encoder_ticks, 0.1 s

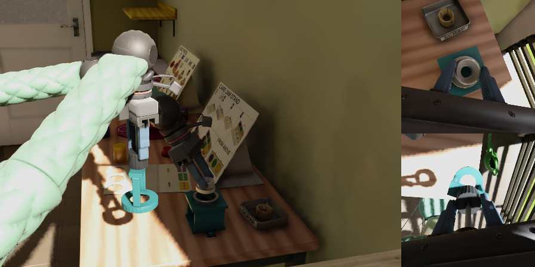R joints 106 73 -77 116 -73 113 -142, 598 -444 280, 0 0 -100, 17 -98 0, 42. L joints 98 0 -90 84 -108 66 49, 794 -370 134, 43 -36 -83, -64 -77 0, 41. Torso joints 477. Camera 406 -1232 637, 37 85 -37, 92 -38 3
3258,2876,1173,3370,1222,3335,427,42,3166,2047,1021,3003,825,2804,2609,41,477

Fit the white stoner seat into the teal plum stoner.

3259,2876,1173,3370,1222,3336,426,32,3165,2046,1022,3001,825,2802,2605,33,477
